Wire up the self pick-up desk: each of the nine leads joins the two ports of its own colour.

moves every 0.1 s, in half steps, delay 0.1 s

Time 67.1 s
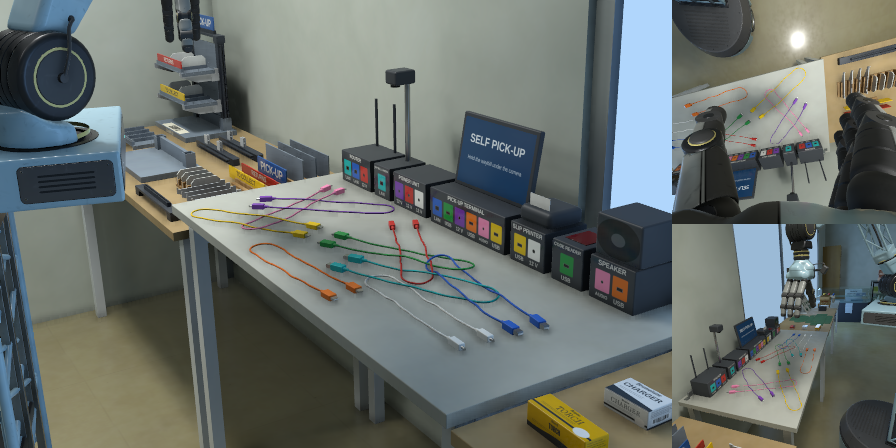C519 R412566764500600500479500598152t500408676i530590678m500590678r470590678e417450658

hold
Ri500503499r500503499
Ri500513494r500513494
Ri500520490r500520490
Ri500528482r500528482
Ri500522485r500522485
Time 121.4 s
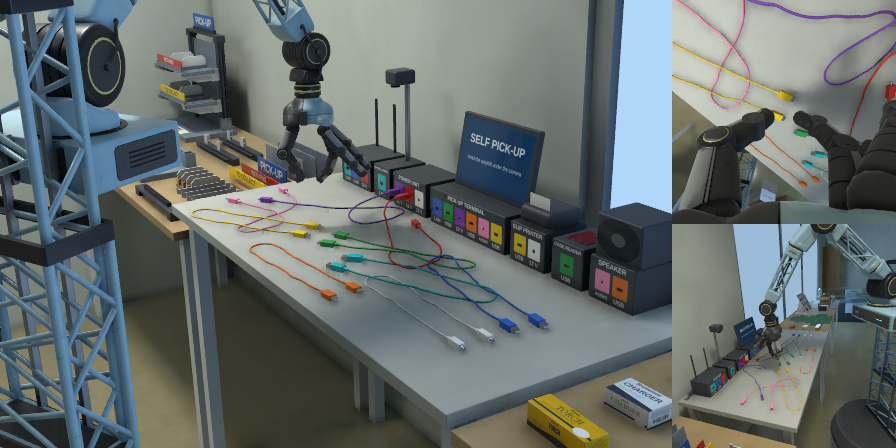C519 R480644749498600494595500470025t500475676i530624657m500523678r470623659e426481716

R518506440499590498500
R520508439500588500500
R520510439500588500500
R522512434498590501500
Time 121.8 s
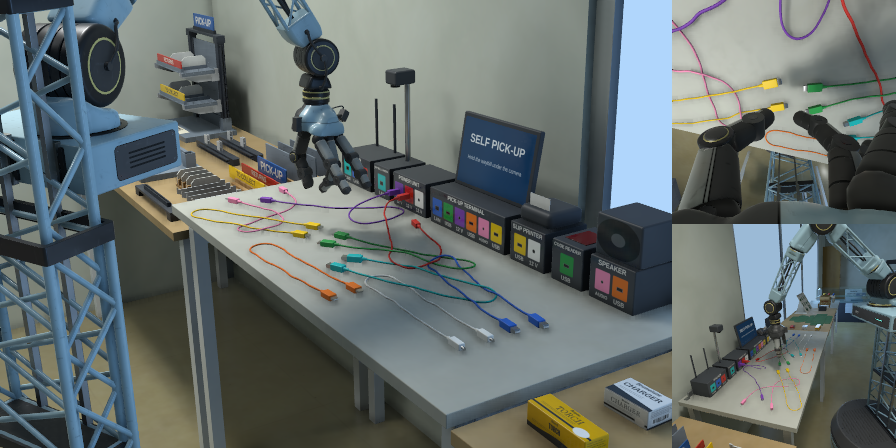C519 R483645739495600496565500424025t500475676i530624657m500523678r470623659e426480715

R523516430498590501500
R522520428500588500500
R523530425500584500500
R521540430500576500500
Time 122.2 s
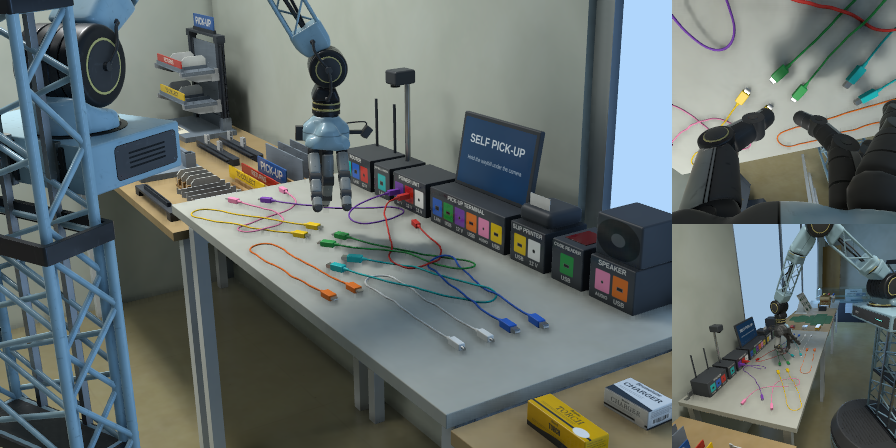C519 R488650722494600500500500400025t500475676i530624657m500523678r470623659e432482714

R514548452498556501500
R508548476498532501500
R502532493500514500500
hold
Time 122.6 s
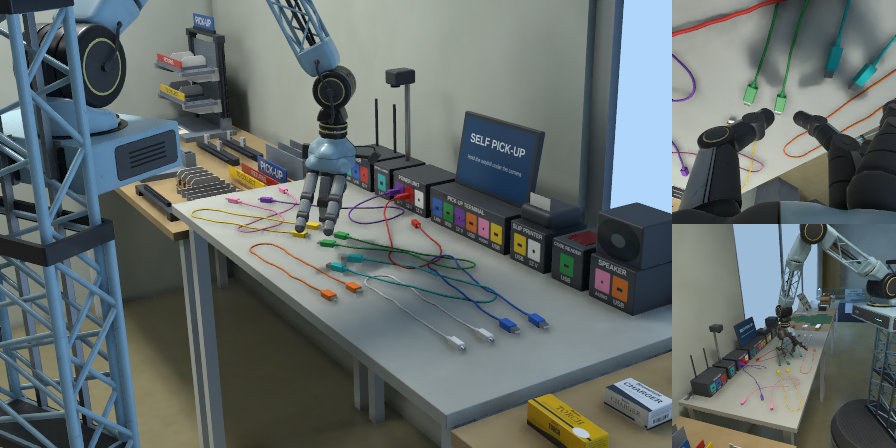C519 R490659716493600502471500404025t500475676i530624657m500523678r470623659e439488715

hold
hold
hold
R503518503499498498500
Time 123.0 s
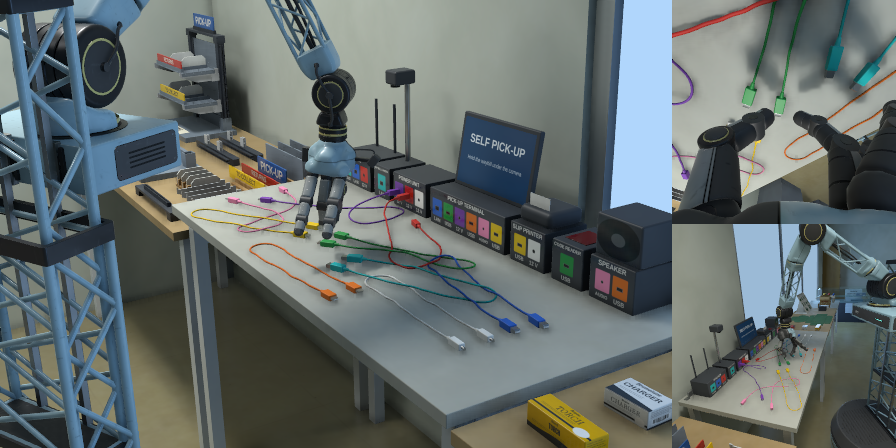C519 R490659716494600502471500404025t500475676i530624657m500523678r470623659e439488715

R504536505499496498500
R504550505
R503550503500496500500
R502542499
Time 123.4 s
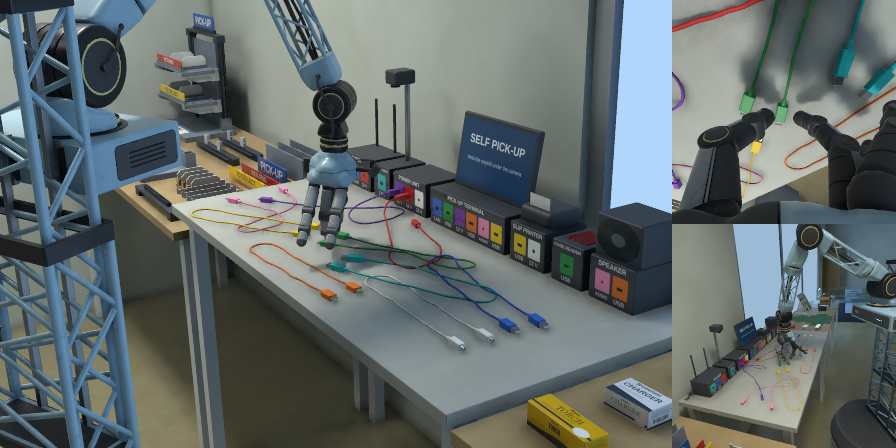C519 R491667717494600501474500404025t500475676i530624657m500523678r470623659e443494717

R498532501
R500516500
hold
hold
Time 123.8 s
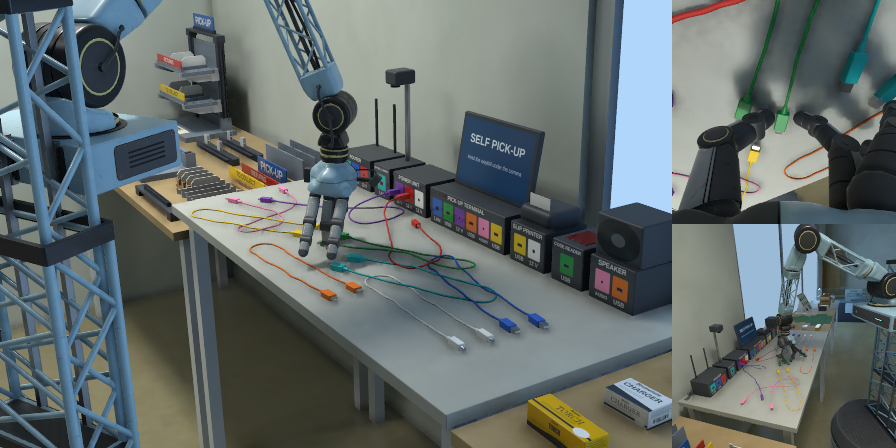C519 R491670717495600502475500403025t500475675i530624657m500523678r470623659e446496717

Rt500502501m500498501r500502498
Rt500503501m500496501
hold
Rt500504500m500495500
Rt500505500m500494500
R499512498t500505500
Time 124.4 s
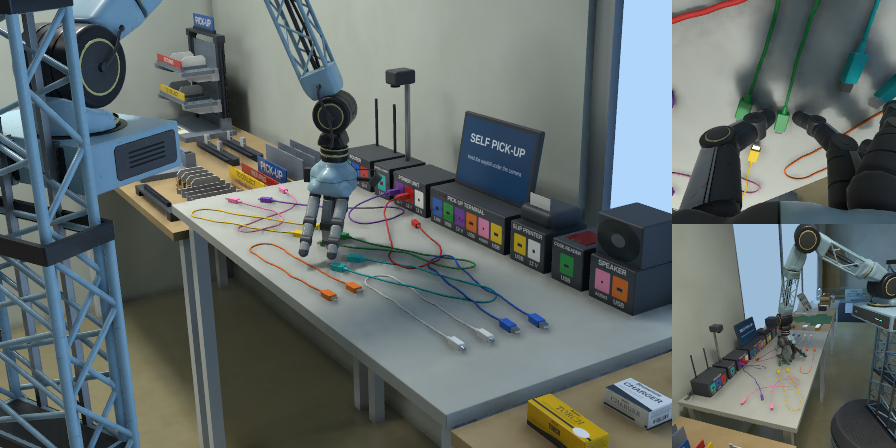C519 R491670717495600502475501403020t500477676i530624657m500520678r470622660e446496717

Rt500505500m500495500
Rt500505500m500495500
Rt500503499m500496499
Rt500508497i500495504m500488495r500500499
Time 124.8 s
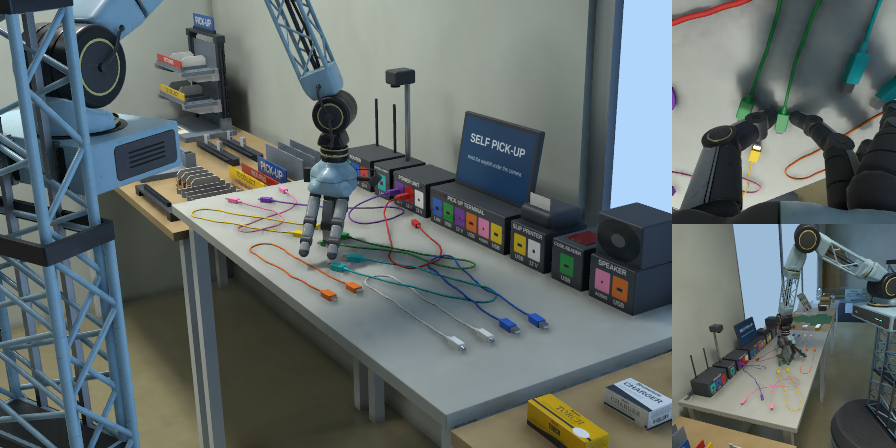C519 R491670717495600502475501403015t500478676i530624657m500517678r470622660e446496717

Rt500514495i500493506m500480491r500496503
Rt500516494i500492506m500478490r500493506
R498506494i500492506r500493505
R498498494i500492506m500480491r500495503e484506514
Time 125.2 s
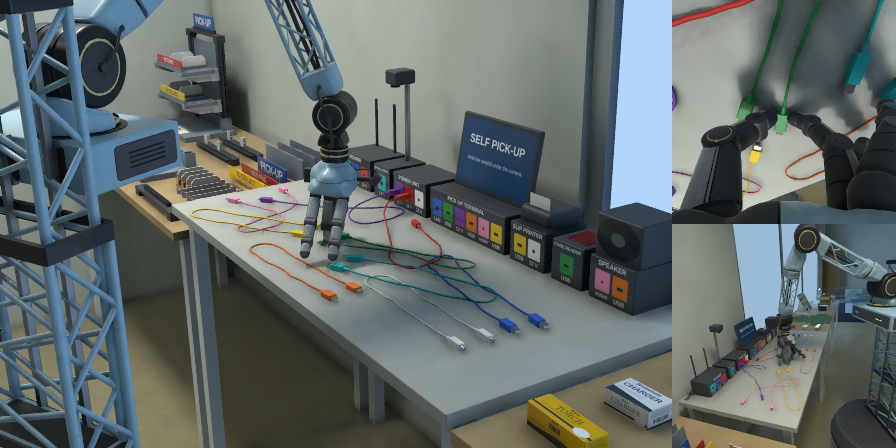C519 R491670717495600503475501403012t500479675i530617663m500514677r470614666e446496716

R499486496i500492505r500496503e477498513
R498474501i500492505r500493504e475486507
R502462499i500492505r500493504
R500454500i500492505r500496502
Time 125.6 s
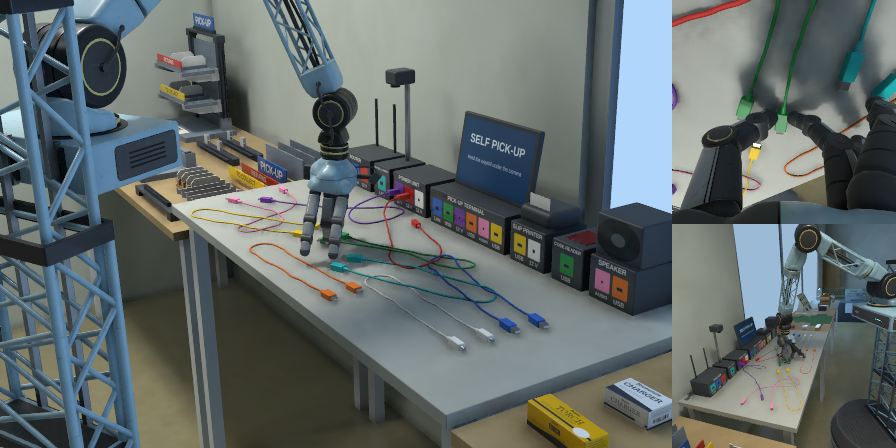C519 R491667717494600502474500403012t500479675i530608669m500514677r470607671e442493717

R500452500i500492504r500495503
R500456500i500491504r500495503
R500470500i500493504
R500486500
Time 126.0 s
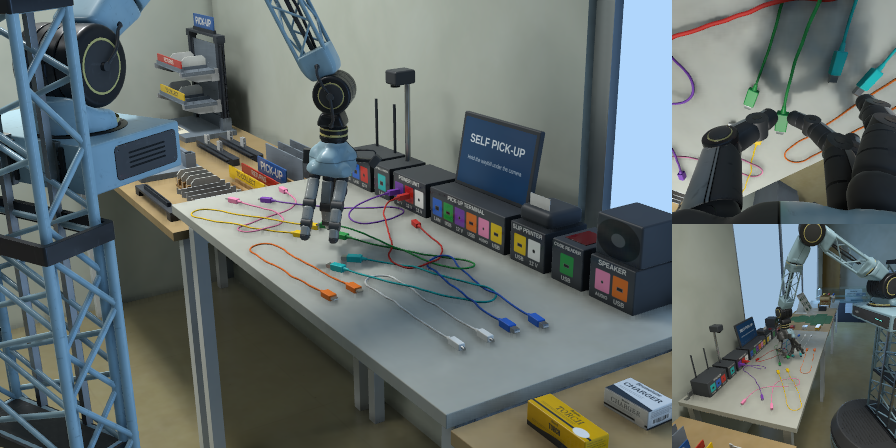C519 R491658717494600502474500403012t500479675i530598674m500514677r470601674e437488716

R500496500
hold
hold
R514470486500484500500
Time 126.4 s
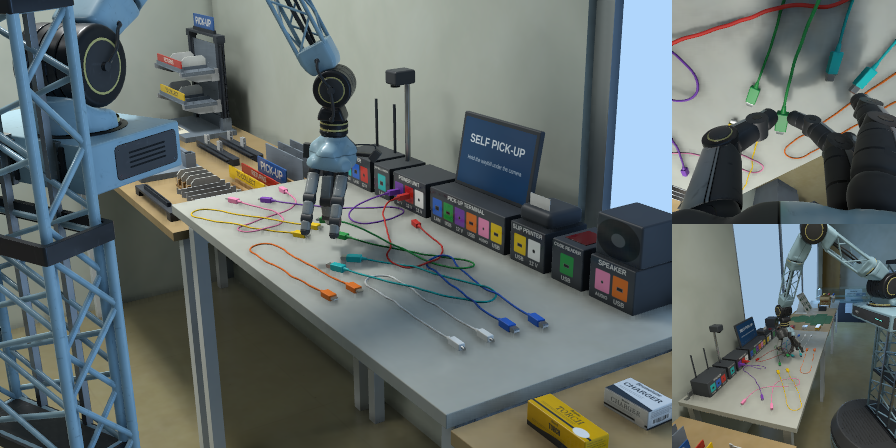C519 R491657717494600501474500403012t500479675i530595676m500514677r470599675e437487716

R532438471500466500500
R552414451502442499500
R563412440502424499500
R569416438501412502500
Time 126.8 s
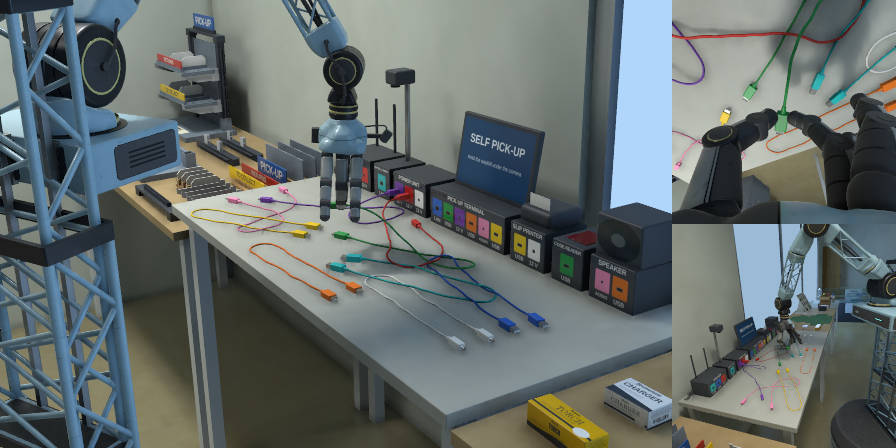C519 R500642708495600500511501401012t500479675i530595676m500514677r470599675e439477705

R569422438501408502500
R567434439501406502500
R567444439501406502500
R567458439501406502500
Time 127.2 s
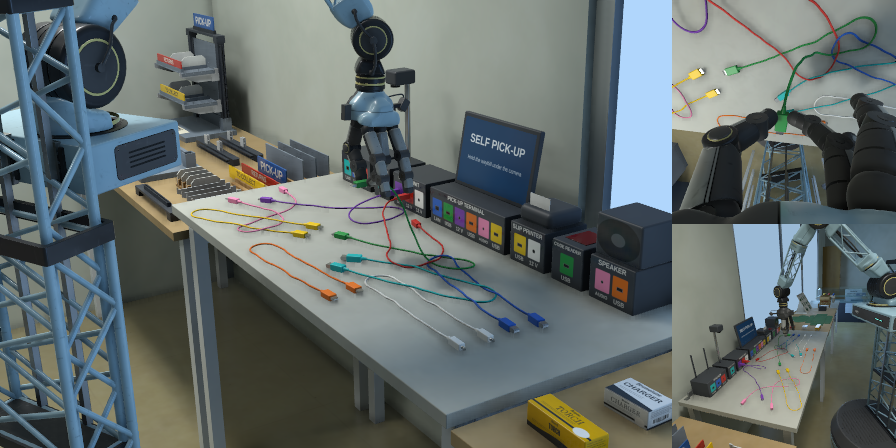C519 R513628695495600497569502428012t500479675i530595676m500514677r470599675e446468690

R567466441501406502500
R566476437501408502500
R566482437500408500500
R566492437500406500500
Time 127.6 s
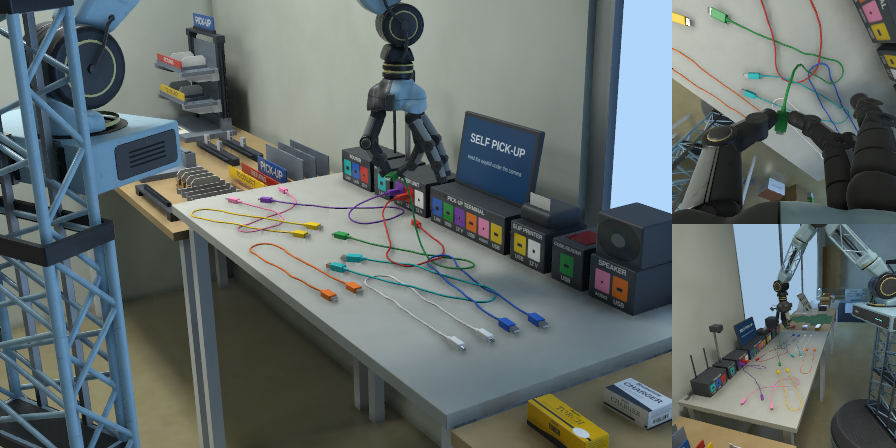C519 R527623683496600494599503486012t500479675i530595676m500514677r470599675e455466677

R567496439500406500500
R566504437499406503500
R567510439498406501500
R567520439500406500500
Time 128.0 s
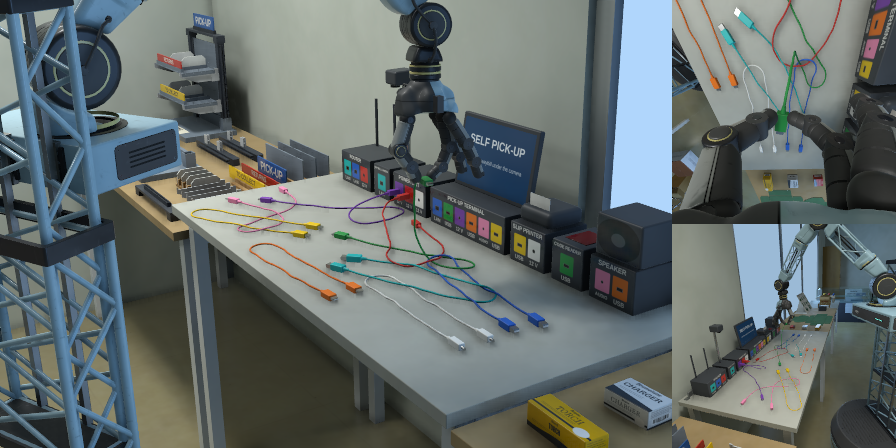C519 R540623670500600492587504550012t500479675i530595676m500514677r470599675e465467663

R564526438500406500500
R566534437500406500500
R564542438498406501500
R565552439497406499500
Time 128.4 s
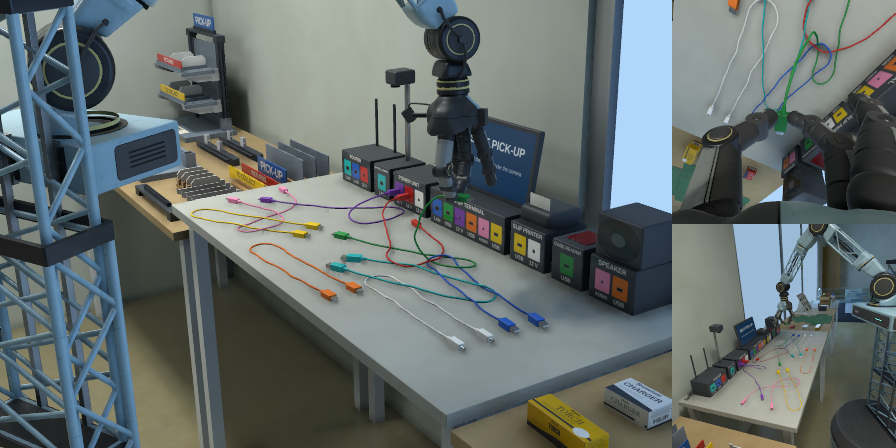C519 R554630657504600493537505593012t500479675i530595676m500514677r470599675e477473648

R565562439499406498500
R567574439499408498500
R571582439499410498500
R572590452499418498500
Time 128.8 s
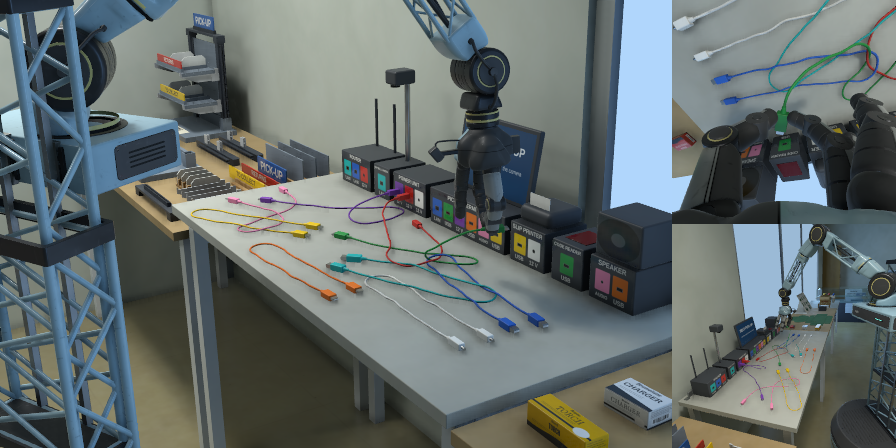C519 R567644645507600495473507596012t500479675i530595676m500514677r470599675e490486631

R571590467501432497500
R564580493501458497500
R557562515501480497500
R546536526
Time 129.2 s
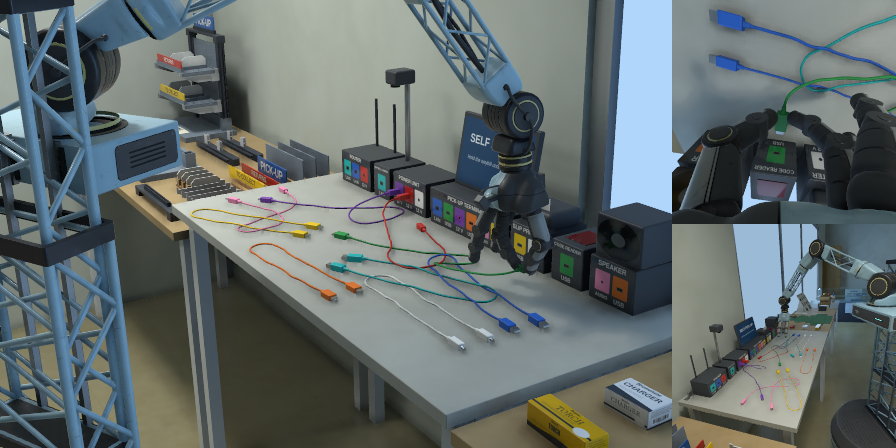C519 R581660642508600499443506582012t500479675i530595676m500514677r470599675e501505622

R534516523
R519502512
R507500506
hold
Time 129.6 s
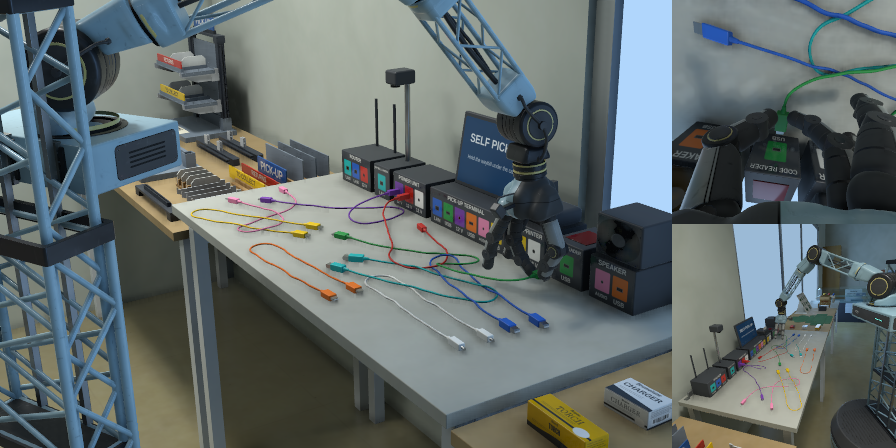C519 R586662645509600499442506582012t500479675i530595676m500514677r470599675e503509623

hold
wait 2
R514498508
R527498515
R536500521
